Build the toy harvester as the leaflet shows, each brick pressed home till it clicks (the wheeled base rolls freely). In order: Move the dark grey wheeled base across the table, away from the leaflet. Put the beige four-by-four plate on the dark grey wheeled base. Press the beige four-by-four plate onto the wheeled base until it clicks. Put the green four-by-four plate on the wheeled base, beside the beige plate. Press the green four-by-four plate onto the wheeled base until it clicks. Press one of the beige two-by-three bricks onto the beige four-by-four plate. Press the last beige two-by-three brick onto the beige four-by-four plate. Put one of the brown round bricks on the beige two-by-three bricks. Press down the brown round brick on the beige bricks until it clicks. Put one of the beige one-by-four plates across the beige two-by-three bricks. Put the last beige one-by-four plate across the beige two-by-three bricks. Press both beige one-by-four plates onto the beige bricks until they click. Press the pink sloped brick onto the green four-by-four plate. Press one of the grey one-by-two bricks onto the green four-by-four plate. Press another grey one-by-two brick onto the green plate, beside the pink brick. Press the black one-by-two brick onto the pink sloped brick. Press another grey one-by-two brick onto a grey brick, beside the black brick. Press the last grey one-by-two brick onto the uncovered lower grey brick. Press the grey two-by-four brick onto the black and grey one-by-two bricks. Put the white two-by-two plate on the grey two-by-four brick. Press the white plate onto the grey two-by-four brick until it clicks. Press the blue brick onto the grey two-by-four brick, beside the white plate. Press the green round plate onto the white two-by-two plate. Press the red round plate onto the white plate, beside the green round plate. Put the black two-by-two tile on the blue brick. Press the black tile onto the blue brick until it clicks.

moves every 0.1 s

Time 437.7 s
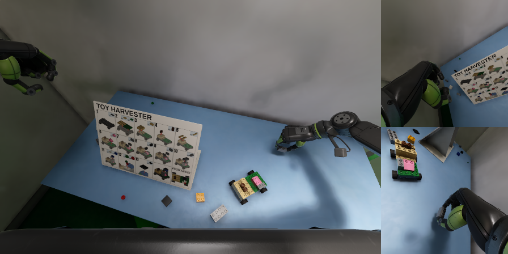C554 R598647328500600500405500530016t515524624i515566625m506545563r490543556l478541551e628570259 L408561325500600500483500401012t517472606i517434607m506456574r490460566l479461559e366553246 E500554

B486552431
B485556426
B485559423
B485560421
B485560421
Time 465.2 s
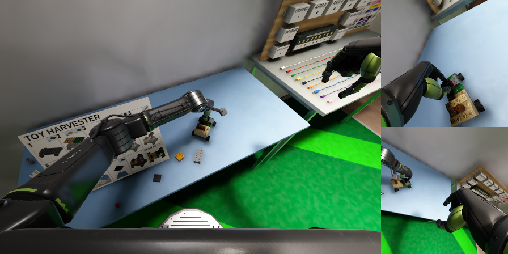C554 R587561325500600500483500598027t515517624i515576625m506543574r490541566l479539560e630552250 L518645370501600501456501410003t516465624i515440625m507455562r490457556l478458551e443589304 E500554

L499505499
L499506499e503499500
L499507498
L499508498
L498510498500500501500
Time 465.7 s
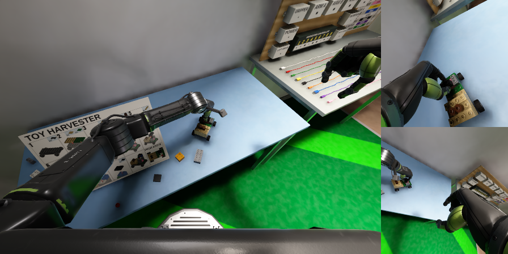C554 R587561325500600500483500598027t515517624i515576625m506543574r490541566l479539560e630552250 L518647371501600502456502410002t516464624i515440625m507455562r490457556l478458551e444589304 E500554

L499499498
L499498498499500500500
hold
hold
hold
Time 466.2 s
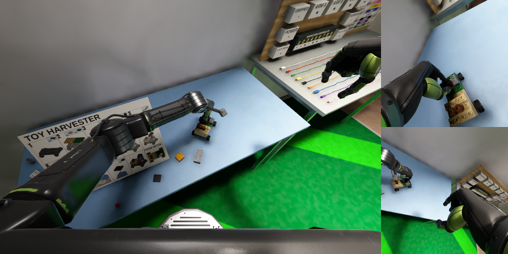C554 R587561325500600500483500598027t515517624i515576625m506543574r490541566l479539560e630552249 L518646371501600501456502410003t516465624i516440625m507455562r490457556l478458551e444589304 E500554

hold
hold
hold
hold
hold
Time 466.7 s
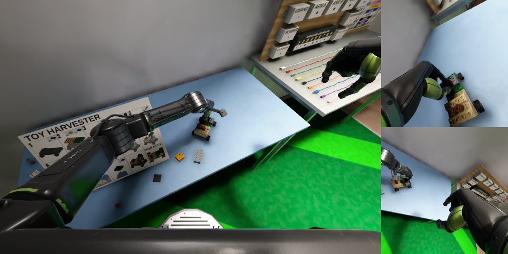C554 R587561325500600500483500598027t515517624i515576625m506543574r490541566l479539560e630552250 L518646370501600501456501410003t516465624i516440625m507455562r490457556l478458551e444589304 E500554

hold
L498499498t500490497i502510497
L498498498t500498500i500502500
Lt500502500i500498500
L499495499t500504500i499496500
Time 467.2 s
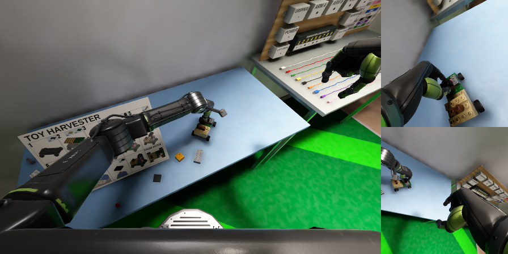C554 R587561325500600500483500598027t515517624i515576625m506543574r490541566l479539560e630552249 L518646370501600501456501410004t516466625i515439626m507455562r490457556l478458551e443589304 E500554

L499486499t500509499i500492499m500500502r500501501l500501501
L500474500t500521499i500480499r500500503
L500460500500502500500t500519500i500483500m500501507r500501505l501502505
L500449499500503501500t500513500i500489500m500500506r500503505l501501504
L499444499500504501500m500500506r500502505l501502504e494472512
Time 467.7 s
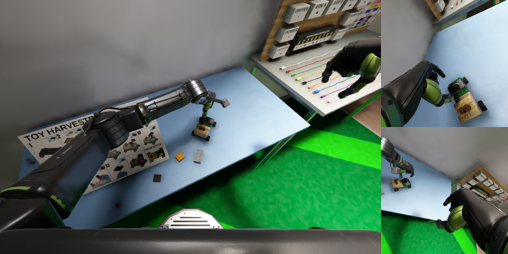C554 R587561325500600500483500598027t515517624i515576625m506543574r490541566l479539560e630552249 L518633370501600501455501411033t516486624i515420625m507456567r490458560l478460554e441583307 E500554

L499442499500505500500m500501505r500501504l500500504
L500442500500505500500m500501504l500500504
L500443499500506500500r500500502
L499443499500506500500r500500502
L497444498499506500500m500500501
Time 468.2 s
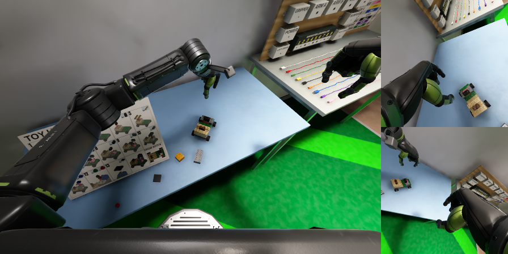C554 R587561325500600500483500598027t515517624i515576625m506543574r490541566l479539560e630552249 L518600370500600502445502416036t516488624i515419625m507456574r490460565l478461559e439568312 E500554

L492445493499507500500
L485450486500507500500e486475503
L473464476500507500500
L463480468500507500500
L458495464499508500500
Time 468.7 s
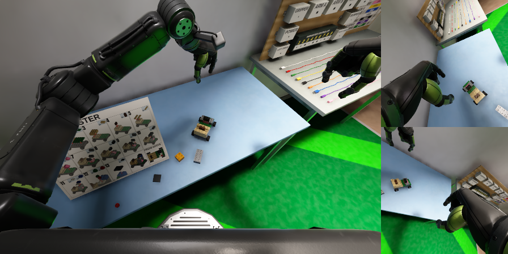C554 R587560325500600500483500598027t515517624i515576625m506543574r490541566l479539560e630552249 L508578361500600502435502424036t516488624i515419625m507456574r490459566l478461560e427559312 E500554

L457506463499508500500
L458512463499508500500
L458514463499508500500
L458513462498509500500
L458513462498509500500
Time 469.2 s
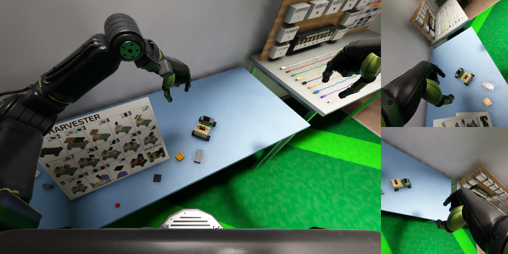C554 R587560325500600500482500598027t515517624i515576625m506543574r490541566l479539560e631552249 L486583341500600502424502435036t516488624i515419625m507456574r490459566l478461560e402567301 E500554

L458514463499509500500
L457514463499509500500
L457513463499509500500
L457513463499509500500
L458513463499509500500e461489445
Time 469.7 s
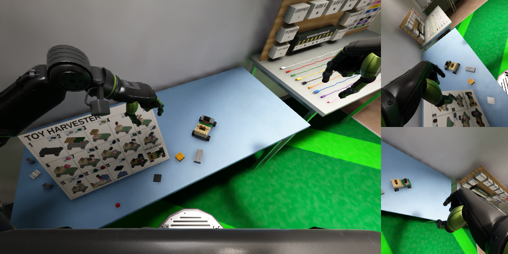C554 R588560325500600500483500598027t515517624i515576625m506543574r490541566l479539560e631552249 L463590322500600502414501449036t516488624i515419625m507456574r490459566l478461560e379569278 E500554

L457513464499509500500
L455513466499509500500
L454514469499509500500
L452513473499509500500
L450513477500508500500
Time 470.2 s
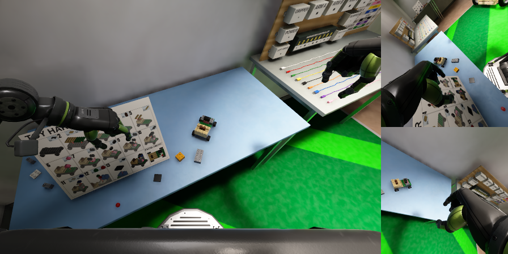C554 R588561325500600500483500598027t515517624i515576625m506543574r490541566l479539560e631552250 L440598305500600501407500464036t516488624i515419625m507456574r490459566l478461560e365554245 E500554

L448513482500508500500
L447513486500509500500
L445512489500509501500
L445512491500509501500
L446513492500509501500
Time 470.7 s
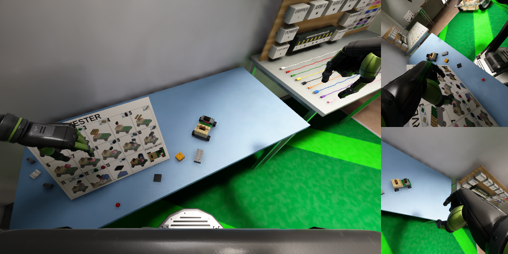C554 R588560326500600500483500598027t515517624i515576625m506543574r490541566l479539560e631552250 L411605298500600501402500479036t516488624i515419625m507456574r490459566l478461560e365537227 E500554

L446513492500509501500
L446512492499509501500
L446512492499509501500
L446513492500508501500
L446513492500508501500
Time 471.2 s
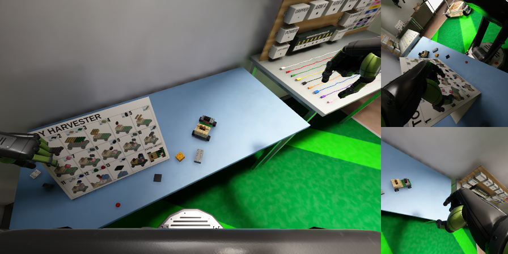C554 R588560325500600500483500598027t515517624i515576625m506543574r490541566l479539560e631552250 L382612294500600501400500495036t516488624i515419625m507456574r490459566l478461560e365538227 E500554

L446512492499508501500
L447512492499507501500
L446514492500507501500
L447516493500507502500
L452523495499507502500
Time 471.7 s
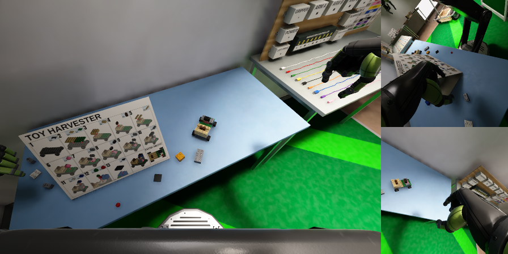C554 R588560325500600500483500598027t515517624i515576625m506543574r490541566l479539560e631552250 L355618290501600501400501506036t516488624i515419625m507456574r490459566l478461560e364548236 E500554

L461532497499506501500
L482542501499506501500
L504548505499506502500
L516547506499505502500
L518540505500503501500
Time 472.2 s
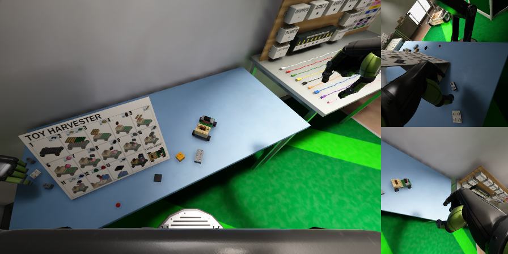C554 R588560325500600500483500598027t515517624i515576625m506543574r490541566l479539560e631552250 L346642290500600500402500517036t516488624i515419625m507456574r490459566l478461560e367564249 E500554

L514530504500502501500
L507521502
L503511500
L501502500501500500500
hold
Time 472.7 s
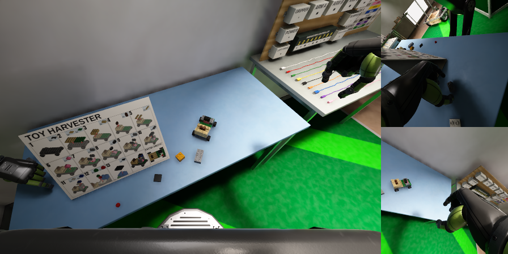C554 R588560325500600500483500598027t515517624i515576625m506543574r490541566l479539560e631552250 L349652292499600500402499519036t516488624i515419625m507456574r490459566l478461560e368570251 E500554

L501498499
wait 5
L501499500
hold
hold
L501499499
hold
L501500499t500495500i500505500
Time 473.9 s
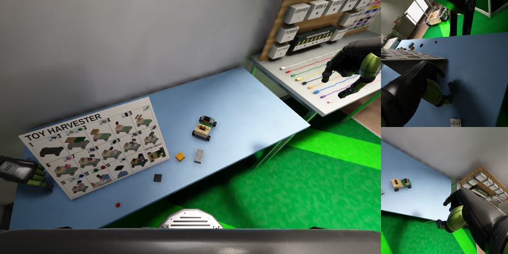C554 R588560325500600500483500598027t515517624i515576625m506543574r490541566l479539560e631552250 L350652292499600500402499519036t516488624i515419625m507456574r490459566l478461560e368569251 E500554

L502504500
L504510501i500505500
L504514501t499496500i500504500e504508509
L502515500t499496500i500504500e505510511
L501513500500500500500i500504500e505511509
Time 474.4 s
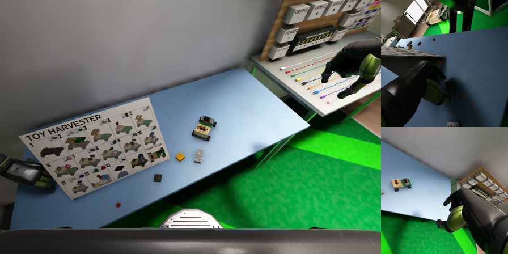C554 R588561325500600500483500598027t515517624i515576625m506543574r490541566l479539560e631552250 L351659292500600500402500519025t515481624i515427625m507456574r490459566l478461560e370573254 E500554

L501511499t500496500i500504500e504510508
Lt500496500i500504500
L500500499t500496500i500504500
Lt500496500i500503500
Lt500496500i500504500
Lt500499500
Lt500497499
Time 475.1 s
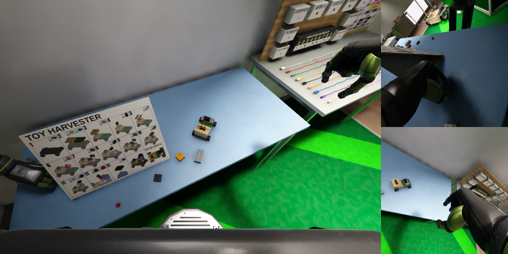C554 R588561325500600500483500598027t515517624i515576625m506543574r490541566l479539560e631552250 L351661293500600500402500519017t515476625i515432625m507456574r490459566l478461560e371575256 E500554

Lt501491498i501508498m500500497r500500497l501500498
Lt501484496i502513496
L500497499i502514496m500500497r500500497l501500497
L498488499t501484496i502515496m500500497r500500497l501500497
L496475498m500500497r500500497
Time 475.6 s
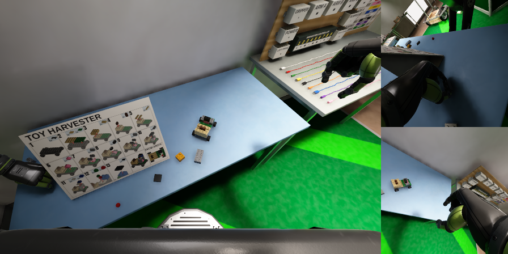C554 R588561325500600500483500598027t515517624i515576625m506543574r490541566l479539560e631552250 L350659292500600500402500519015t515474624i516433625m507456571r490460563l479461557e371574255 E500554

L490462496500498500500m500500497r500500497l500500498
L484453494500496500500m500500497r500500497l500500498
L481448493500494499500
L481447492500494499500m500500497r500499497l500499498
L485446493500493500500
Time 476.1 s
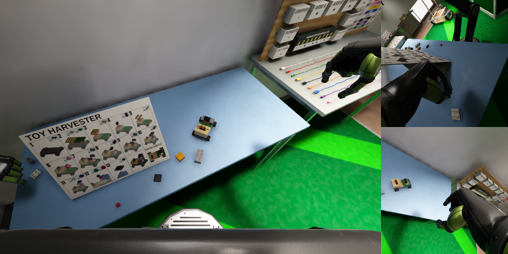C554 R588561325500600500483500598027t515517624i515576625m506543574r490541566l479539560e631552250 L342635290500600500401500512015t515474624i516433625m507456566r490460559l479460553e366562248 E500554

L493447494500493500500m500500497l500499498
L515457498500493500500
L536469502500492500500m500499498r499499499l500499499
L551485504500492500500
L557497505500491499500
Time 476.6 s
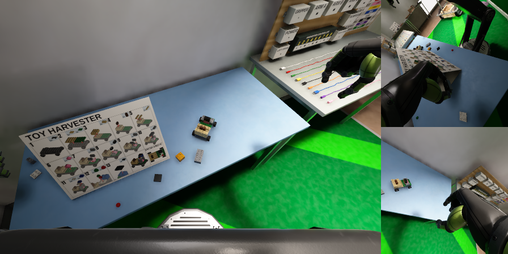C554 R588561325500600500483500598027t515517624i515576625m506543574r490541566l479539560e631552250 L352616290499600500400499498015t515474624i516433625m507455563r490458557l478459551e364545234 E500554

L558503506500490499500r500499499e503483479
L557504507501490499500
L557505507501490499500
L558505507500490499500
L557505507500490499500
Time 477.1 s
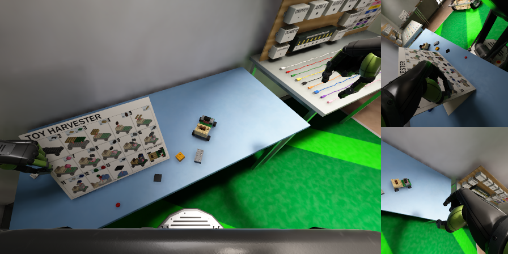C554 R588560325500600500483500598027t515517624i515576625m506543574r490541566l479539560e631552250 L383618293499600499402499480015t515474624i516433625m507455563r490457556l478459551e366538226 E500554

L557505507501490499500
L557505507501490499500
L558505508501489499500
L557505508501489500500
L556505507501490500500
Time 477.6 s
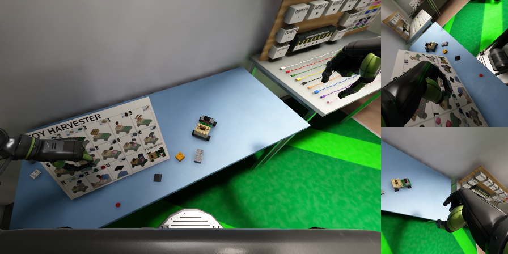C554 R588560325500600500483500598027t515517624i515576625m506543574r490541566l479539560e631552250 L413621297499600499408499462015t515474624i516433625m507455563r490457556l478459551e365539229 E500554

L557504509500490499500
L557504511500489499500
L555504515500489499500
L553504519500489499500
L551504523501489500500
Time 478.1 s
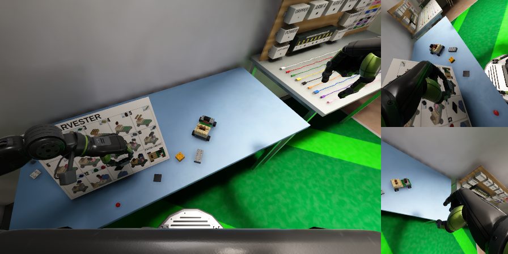C554 R588561325500600500483500598027t515517624i515576625m506543574r490541566l479539560e631552250 L442623304500600499417499445015t515474624i516433625m507455563r490457556l478459551e365560245 E500554

L549504527501489500500
L547504531501489500500e530550549
L545505533501489500500
L544505534501490500500t503485497
L543505534500490500500
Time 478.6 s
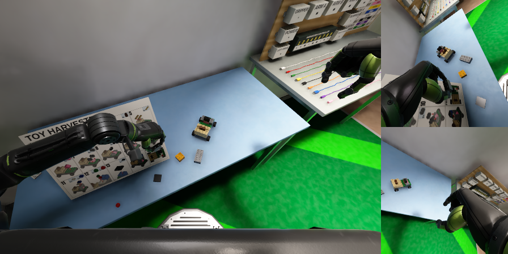C554 R588561325500600500483500598027t515517624i515576625m506543574r490541566l479539560e631552250 L468626321501600500429500429015t515474624i516433625m507455563r490457556l478459551e382587270 E500554

L543504534500491501500
L543505533501491501500
L543505534501491500500
L542505534501491500500t500485496
L542505534501492500500
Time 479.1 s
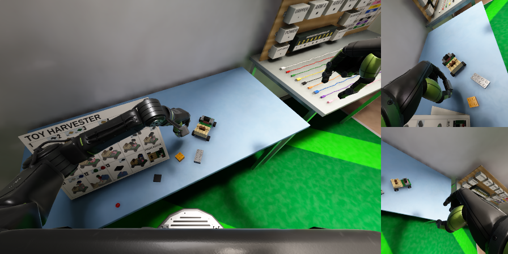C554 R588561325500600500483500598027t515517624i515576625m506543574r490541566l479539560e631552249 L491629340500600499443500418015t516474624i516433625m507455563r490457556l478459551e409597289 E500554

L542505534501492500500e550500525
L542504535501493500500
L541505535501493500500
L541507535501494500500
L540510534501494500500
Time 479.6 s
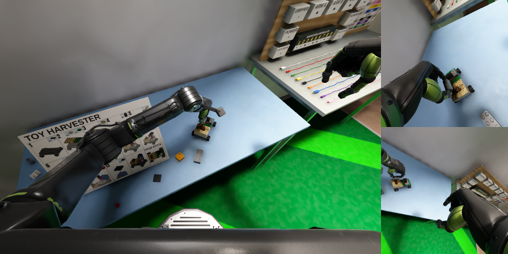C554 R587561325500600500483500598027t515517624i515576625m506543574r490541566l479539560e630552249 L513631357500600499453499412015t515474624i516433625m507455563r490457556l478459551e437595300 E500554

L534516529501495500500e549488507
L526521523501496500500e539484507
L514522514e523487505
L503519506e509493503
L497512501e501498500
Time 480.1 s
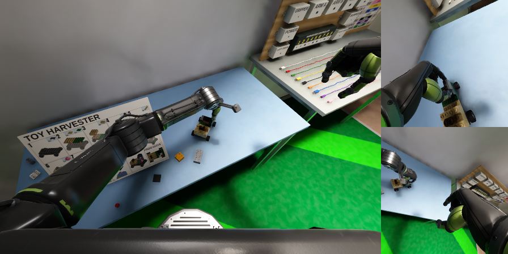C554 R587561325500600500483500598027t515517624i515576625m506543574r490541566l479539560e630552250 L528642369500600499459499409015t515474624i516433625m507455563r490457556l478459551e454588303 E500554

hold
hold
hold
hold
hold
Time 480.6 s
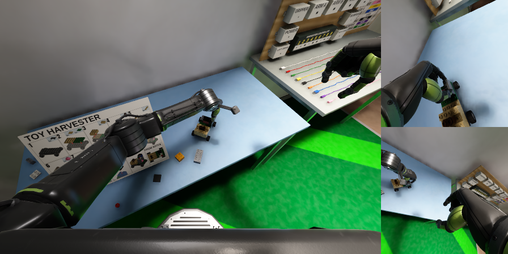C554 R587561325500600500483500598027t515517624i515576625m506543574r490541566l479539560e630552249 L527643370500600500459500409015t515474624i516433625m507455563r490457556l478459551e454588303 E500554

L498499499
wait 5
L498499499
hold
hold
L499498498
hold
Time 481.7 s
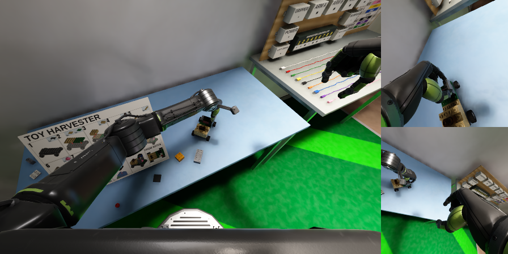C554 R587561325500600500483500598027t515517624i515576625m506543574r490541566l479539560e630552249 L527643370500600500459500409015t515474624i516433625m507455563r490457556l478459551e453589303 E500554

hold
L496499499500499499500
L494499499
L493500499e495497502
L495500498e496495503
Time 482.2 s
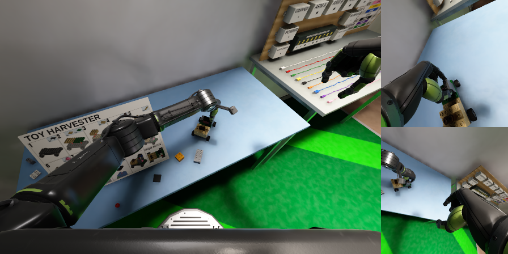C554 R587561325500600500483500598027t515517624i515576625m506543574r490541566l479539560e630552249 L525644369501600500460500408015t515474624i516433625m507455563r490457556l478459551e451589304 E500554

L496500499e498495503
L498500499e500496503
L498500500e501495503
Le501495502
L498500499
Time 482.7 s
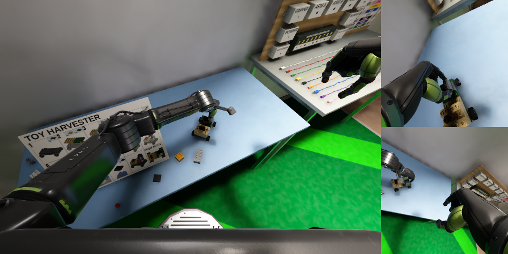C554 R587561325500600500483500598027t515517624i515576625m506543574r490541566l479539560e630552249 L524645370501600500460500408015t515474624i516433625m507455563r490457556l478459551e450586305 E500554

L499501499e502496502
L499503499e502495503
L499503499e503496502
L499504498e503498501
L499506499499500500500e504499500
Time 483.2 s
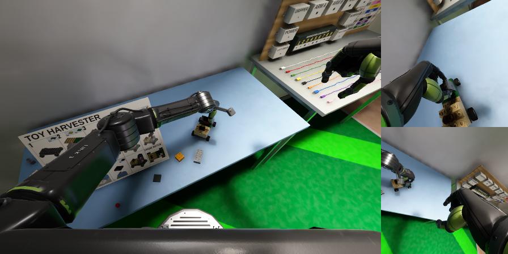C554 R587561325500600500483500598027t515517624i515576625m506543574r490541566l479539560e630552249 L524646370501600500460500408015t515474624i516433625m507455563r490457556l478459551e450584306 E500554

L498508499e504500500
L498507498
L499499499500500500500
hold
L499500499
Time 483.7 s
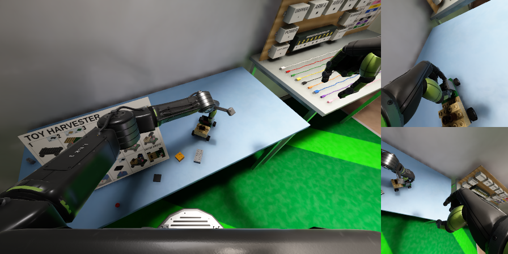C554 R587561325500600500483500598027t515517624i515576625m506543574r490541566l479539560e630552250 L525646370501600499460500408015t515474624i515433625m507455563r490457556l478459551e450583307 E500554

hold
hold
hold
hold
hold
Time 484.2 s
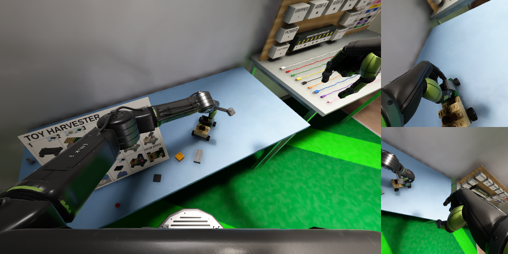C554 R587561325500600500483500598027t515517624i515576625m506543574r490541566l479539560e630552250 L525646370501600499460500408015t515474624i515433625m507455563r490457556l478459551e450584307 E500554

L498499498t500488497i501512497
L498498498t500496499i500505499
Lt500501500i500499500
L499495500t500503500i500497500
L499486499t500504500i500495500
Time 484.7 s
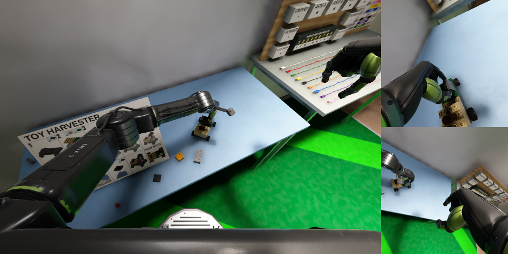C554 R587561325500600500483500598027t515517624i515576625m506543574r490541566l479539560e630552250 L524646369501600499460500408018t515476624i515431625m507455563r490457556l478459551e449583307 E500554

L499474499500499500500t500513500i500487500m500501505r500502503l500501503
L499460499500498500500t500511500i500489500m500502507r500502506
L500449500500497500500m500502508r500502506l501503504
L500444499500495500500t500502500i500498500m499500506r500500503l501501504
L499443499500495500500m499499504r500500502l501501504e500472509
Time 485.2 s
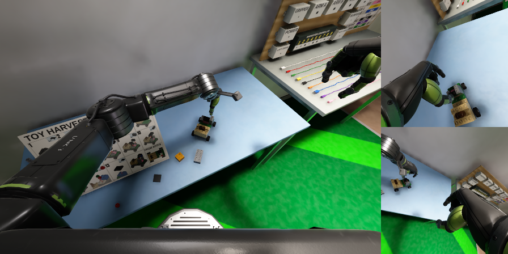C554 R587561325500600500483500598027t515517624i515576625m506543574r490541566l479539560e630552249 L524627370501600499463500407035t515488624i515419625m507457570r490460562l479461555e446575310 E500554

L499442500500495500500m500499503r500500502e503468509
L499443500499494500500r500500502
L499443499499494500500m500500501r500500502l500500502
L497443499500494500500r500500502
L490445498500493500500
